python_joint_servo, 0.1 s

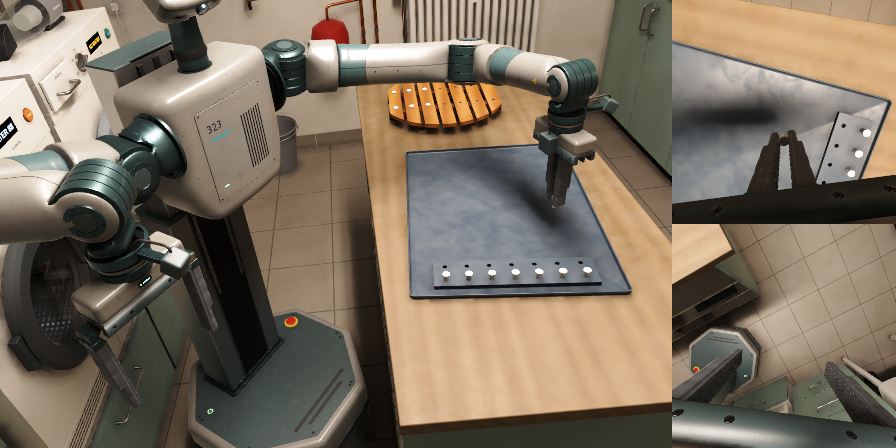R joints -4 112 17 124 -65 87 -143, 403 -451 243, 0 0 -100, 0 -100 0, 128. L joints 81 41 -71 82 -99 101 91, 694 316 95, 1 0 -100, 79 -61 1, 14. Torso joints 669. Base. Camera 901 -672 791, -51 62 -60, 82 56 -12
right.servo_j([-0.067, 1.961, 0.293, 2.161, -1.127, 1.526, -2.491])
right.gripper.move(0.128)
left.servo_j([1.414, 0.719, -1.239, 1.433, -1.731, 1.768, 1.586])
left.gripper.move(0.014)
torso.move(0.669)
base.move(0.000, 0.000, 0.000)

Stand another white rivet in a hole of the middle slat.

right.servo_j([-0.068, 1.962, 0.293, 2.161, -1.127, 1.525, -2.490])
left.servo_j([1.379, 0.880, -1.215, 1.594, -1.690, 1.776, 1.589])
left.gripper.move(0.000)
